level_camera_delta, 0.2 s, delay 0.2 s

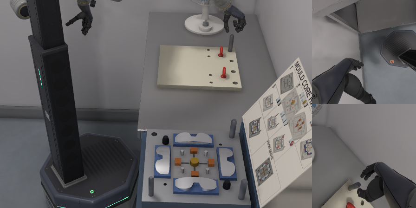R 365 953 1778, 0 100 0, 98 0 22, 32, tips 15 23 124, 24 70 125, 6 70 125, -10 40 66, -21 39 60. L -379 1024 1903, -63 73 -25, -58 -66 -48, 96, tips 15 12 123, 21 -106 124, 4 -106 125, -13 -107 122, -28 -104 102. Base. Camera 1087, 1 62 79, 100 -1 0

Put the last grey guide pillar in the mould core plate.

R501523499500500500501t500500500m500500500r500500500l500500500 L500500500500500500500 B500500500
